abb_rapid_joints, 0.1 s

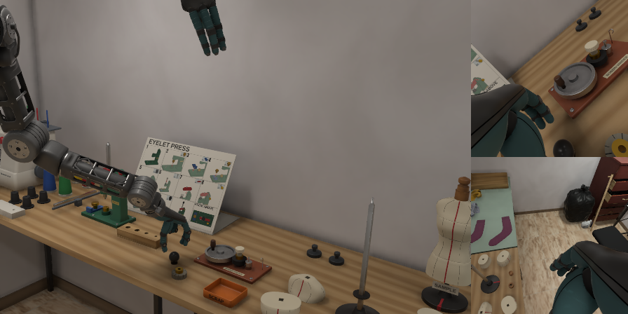R joints 121 11 -99 78 -85 97 -34, 578 12 726, 25 40 -88, 28 -90 -33, 96, tips 15 -12 123, 21 106 124, 4 106 125, -13 107 122. L joints 1 17 -11 71 -17 -48 63, 488 370 65, -1 0 -100, -77 -64 0, 59, tips 15 -10 124, 23 -84 125, 6 -84 125, -10 -41 66. Torso joints 615. Base. Camera 543 -1082 784, 8 96 -28, 100 -8 3
T_ROB_R: MoveAbsJ [121.5,11.3,-98.6,78.2,-84.9,97.1,-33.8], vmax, fine, tool0;
T_ROB_R: g_MoveTo 96.0;
T_ROB_R: Set_thumb [14.9,-12.0,123.1];
T_ROB_R: Set_index [21.1,105.7,124.2];
T_ROB_R: Set_middle [3.9,106.3,125.3];
T_ROB_R: Set_ring [-12.5,106.7,121.6];
T_ROB_L: MoveAbsJ [1.4,16.6,-11.2,71.4,-17.2,-48.3,63.4], vmax, fine, tool0;
T_ROB_L: g_MoveTo 58.5;
T_ROB_L: Set_thumb [15.4,-10.4,124.4];
T_ROB_L: Set_index [23.2,-83.8,124.8];
T_ROB_L: Set_middle [5.9,-84.0,125.2];
T_ROB_L: Set_ring [-9.8,-40.6,65.9];
Set_torso [615.1];
Set_base [0.0,0.0,0.0];

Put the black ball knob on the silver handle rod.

T_ROB_L: MoveAbsJ [1.8,16.1,-11.2,69.6,-18.1,-46.9,64.2], vmax, fine, tool0;
T_ROB_L: Set_thumb [16.0,-9.9,124.0];
T_ROB_L: Set_middle [5.8,-84.4,124.9];
T_ROB_L: Set_ring [-9.8,-40.5,65.4];
Set_base [-0.1,0.0,0.0];
